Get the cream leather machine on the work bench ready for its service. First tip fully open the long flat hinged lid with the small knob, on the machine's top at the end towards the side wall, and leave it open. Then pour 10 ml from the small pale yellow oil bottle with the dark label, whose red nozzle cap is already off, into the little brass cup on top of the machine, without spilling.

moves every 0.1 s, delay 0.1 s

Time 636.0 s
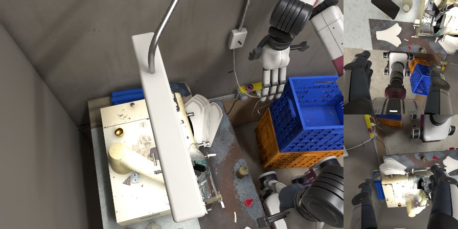C563 R566674370500600500524500403126t500425645i523574647m500574647r477574647e610651426 L562670271500600500476500597126t500576645i523426647m500426647r477426647e622603219

hold
R499504500 L499505500e509493516
R498512499500500499500e495513500 L498513500500500499500e522489539
R497520499e490523499 L498519500500500499500e526495550
R493525499501500497500e487525498 L498518500e514506527
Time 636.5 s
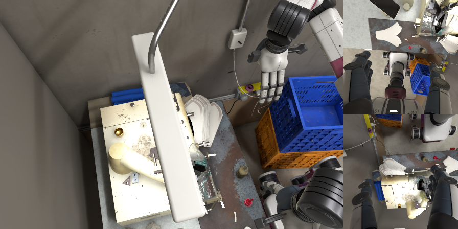C563 R565677370501600500524500403126t500425645i523574647m500574647r477574647e609654426 L562674271501600500476500597126t500576645i523426647m500426647r477426647e626601226

R492522498501500497500e489519498 L500512499500500501500e501511497
R496511497e494509499 L503502499e498507487
L504497501500500501500e499501493
hold
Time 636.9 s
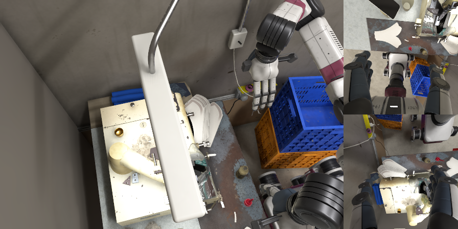C563 R563684369503600501524500403126t500425645i523574647m500574647r477574647e604662426 L562678271500600500476500597126t500576645i523426647m500426647r477426647e629604230

R500501501500500499500
hold
hold
R500500500i500505498r500505498
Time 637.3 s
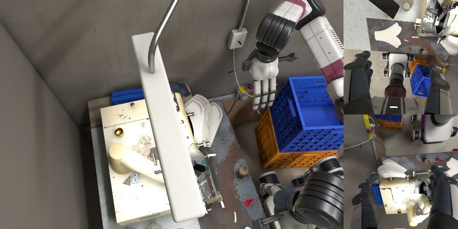C563 R563684370504600501524500403126t500425645i523574647m500574647r477574647e605661426 L562678271500600500476500597126t500576645i523426647m500426647r477426647e629604230

Ri500514493r500514493
Ri500523487r500523487
hold
Ri500513491r500513491
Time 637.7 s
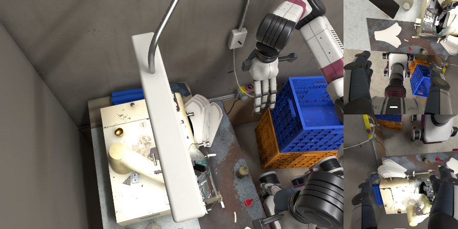C563 R563684369504600501524500403126t500425645i523591638m500574647r477591638e604661426 L562678271500600500476500597126t500576645i523426647m500426647r477426647e629604230

Ri500509493r500509493
hold
hold
R499501499500500496500t500504500m500496500
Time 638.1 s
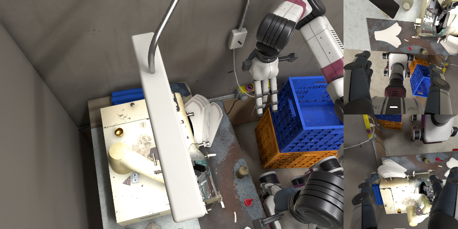C563 R563684370504600501524500403126t500424645i523602630m500574647r477602630e604661426 L562678271500600500476500597126t500576645i523426647m500426647r477426647e629604230

R497502498500500491500t500512500m500488500
R493504496500501484500t500512500
R490505495499502478500t500510499m500490499e483477484
R489505494498504474500t500508499m500489499e481473480
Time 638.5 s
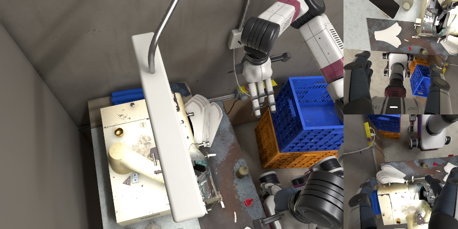C563 R561685368522598500523495403109t500435645i523603629m500562647r477603629e601657423 L562678271500600500476500597126t500576645i523426647m500426647r477426647e629604230

R490505493497507474500t500506500m500496500e480475478
R490506493496509474500t500506500m500495500e481479478
R491506493494511475500t500502500e481483478
R491506492494514476500t500502501i500498501m500486500r500498501e483487480
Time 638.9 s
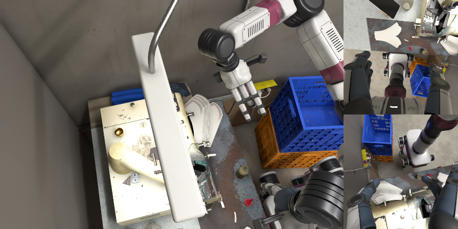C563 R558688365557582491508484402094t500443645i523603629m500554647r477603629e593647414 L562678271500600500476500597126t500576645i523426647m500426647r477426647e629604230

R492506492494516477500t500500499i500499500m500498500r500499500e484491482
R492506492493518478500t500503499i500501499r500501499e485493483
R492506492493519478500t500503499m500505500e487496485
R492506493493520479500t500503500e489502491
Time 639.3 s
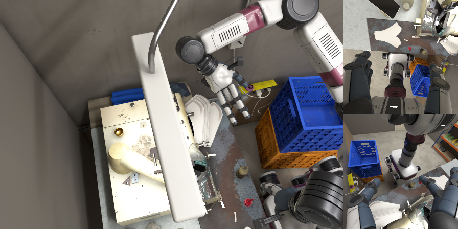C563 R555689361576556467477477406088t500444645i523602629m500550647r477602629e585642405 L562678271500600500476500597126t500576645i523426647m500426647r477426647e629604230

R493507494494521480500
R494508496494522481500
R493509497495523483500
R492509499496525485500
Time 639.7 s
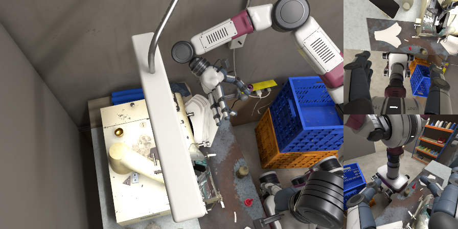C563 R551692358574529439442481421088t500446645i523603629m500552647r477603629e582646405 L562678271500600500476500597126t500576645i523426647m500426647r477426647e629604230

R492509500497526486500
R492510503498527488500
R492512504500527490500
R492512505501526491500
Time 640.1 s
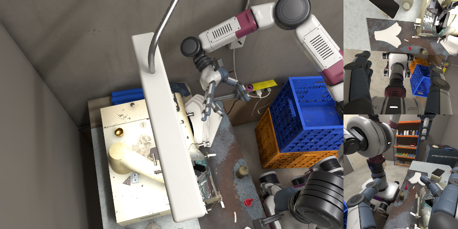C563 R547696358549514414414493450088t500446645i523603629m500552647r477603629e588652414 L562678271500600500476500597126t500576645i523426647m500426647r477426647e629604230

R492511504502524492500e525494512
R492511504502524493500e507463487
R491512506504527493500e496446470
R489513508505529493500e495452468
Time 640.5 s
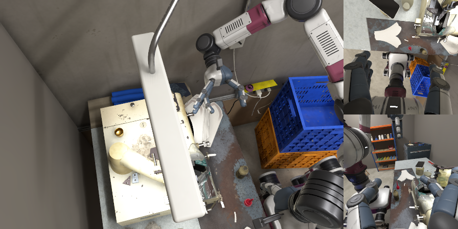C563 R543701360516512402401505485088t500446645i523603629m500552647r477603629e597648417 L562678271500600500476500597126t500576645i523426647m500426647r477426647e628604230

R489514510504530493500e496464472 L500500500
R489515510504529493500e493472473
R488515510504528493500e489477471
R486515512503528493500e485483471
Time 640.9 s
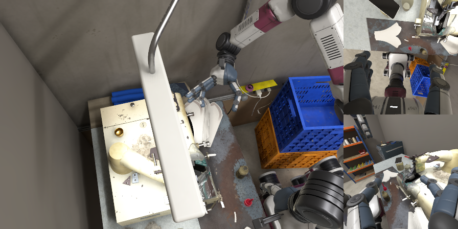C563 R537707364475519405405515528088t500446645i523603629m500552647r477603629e595632405 L562678271500600500476500597126t500576645i523426647m500426647r477426647e628604230

R484516515502527493500e482490473
R482516518501525493500e481496477
R481518521500524493500e478503480
R479519525499523493500e474508479
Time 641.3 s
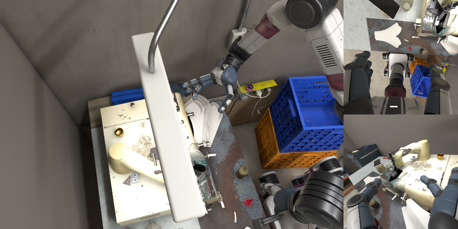C563 R530714371443526422425523562088t500446645i523603629m500552647r477603629e588627394 L562678271500600500476500597126t500576645i523426647m500426647r477426647e628604230

R476520529499522494500e476512485
R474520531498521494500e485514497
R474520533497521495500e492515507
R474521534496520495500
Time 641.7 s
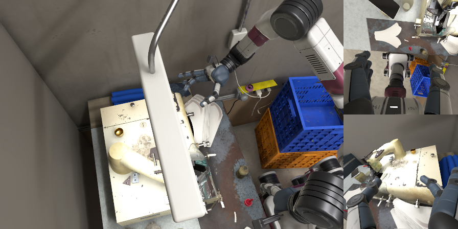C563 R519723384424531443451530582088t500446645i523603629m500552647r477603629e579632388 L562678271500600500476500597126t500576645i523426647m500426647r477426647e629604230

R473520534497519495500 L500500500
R477517528497515496500
R484512520498511497500
R491506511499507498500
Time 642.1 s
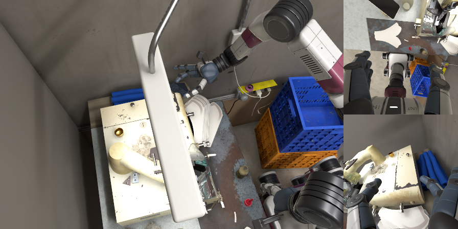C563 R509731398415534461473537589088t500446645i523603629m500552647r477603629e577638392 L562678271500600500476500597126t500576645i523426647m500426647r477426647e629604230

R496502504
hold
hold
hold
R497506498
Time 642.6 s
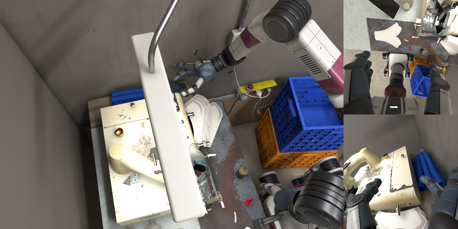C563 R507732400413535464478537590088t500446645i523603629m500552647r477603629e576639393 L562678271500600500476500597126t500576645i523426647m500426647r477426647e629604230

R492513495
R487521493e488519500
R483526491
R484527489
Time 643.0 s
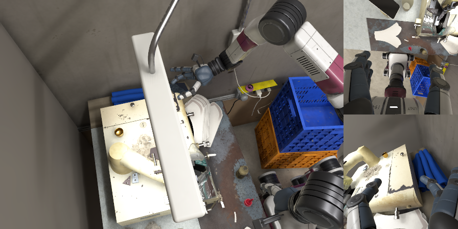C563 R504737398413535464478537590088t500446645i523603629m500552647r477603629e573644393 L562678271500600500476500597126t500576645i523426647m500426647r477426647e629604230

R488523489
R493516489
R497510489
R500506489
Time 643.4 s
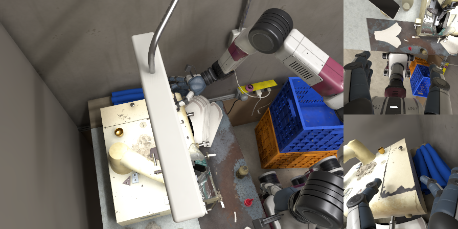C563 R499747393413535464478537590088t500446645i523603629m500552647r477603629e569652394 L562678271500600500476500597126t500576645i523426647m500426647r477426647e629604230

R501503491
R501501495
hold
Rm500498500
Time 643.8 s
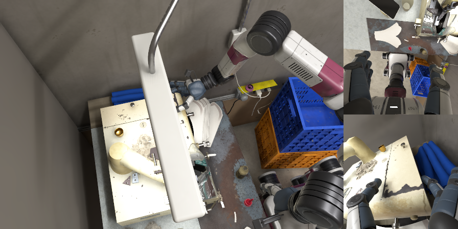C563 R499748390413535464478537590090t500446645i523603629m500554646r477603629e568653393 L562678271500600500476500597126t500576645i523426647m500426647r477426647e629604230

Rm500497500
R500500499
R501499497m500496500
R501498495
R501497494m500494501
R501497495m500492501
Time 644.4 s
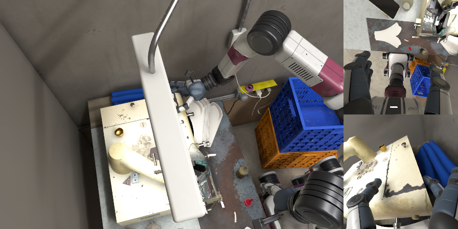C563 R499748389413535464478537590092t500447645i523603629m500557646r477603629e568652392 L562678271500600500476500597126t500576645i523426647m500426647r477426647e628604230

R501496497498500500500m500489502
R501495497497500500500m500487502
R501493497496500499500m500484501
R501492497495500499500m500482501
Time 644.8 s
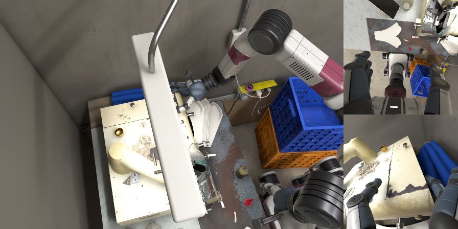C563 R499747388413534464478539589096t500447645i523603629m500561646r477603629e569651392 L562678271500600500476500597126t500576645i523426647m500426647r477426647e629604230

R500492496494500499500m500480501
R500493496494499499500m500478501
R501492496494499499500m500476501
R501491496494500499500m500473501
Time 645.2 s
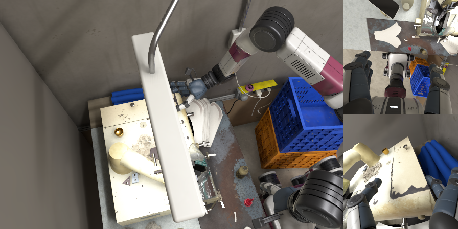C563 R499745388414534462479546586098t500446645i523603629m500562645r477603629e570650394 L562678271500600500476500597126t500576645i523426647m500426647r477426647e629604230

R500491495493500499500m500471501
R500492495493499499500m500469501
R500491496494499499500m500467500
R501490495494499499500m500464500
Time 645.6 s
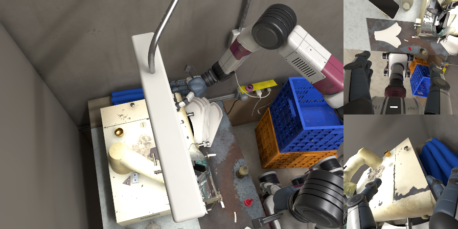C563 R499743389415532459481554582099t500446645i523603629m500563645r477603629e572649395 L562678271500600500476500597126t500576645i523426647m500426647r477426647e629604230

R501491495493499499500m500463500
R500491495493499499500m500461499
R500490495492499499500m500459499
R500488496491499499500m500457498
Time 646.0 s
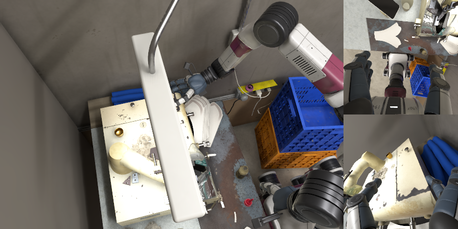C563 R499740390415531457482560578098t500446645i523603629m500563645r477603629e573649397 L562678272500600500476500597126t500576645i523426647m500426647r477426647e629604230

R500488496490499498500m500457497
R500488495489499498500m500457496
R501486492m500456496
R502489495497500500500
